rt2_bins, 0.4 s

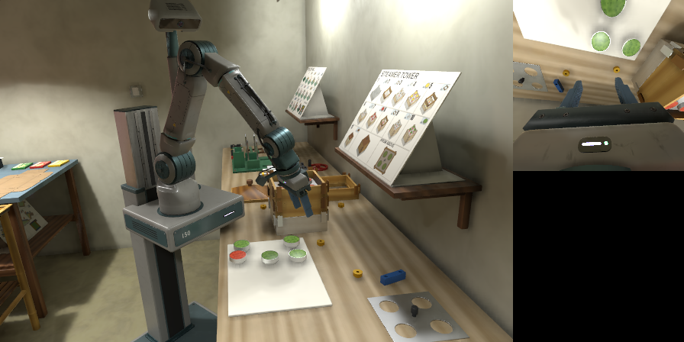R 505 128 188, 13 29 -95, -90 43 1, 61. Base. Camera 1078 -683 615, -65 70 -29, 74 67 -6

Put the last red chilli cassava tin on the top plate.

0 94 90 105 142 120 183 113 128 128 128
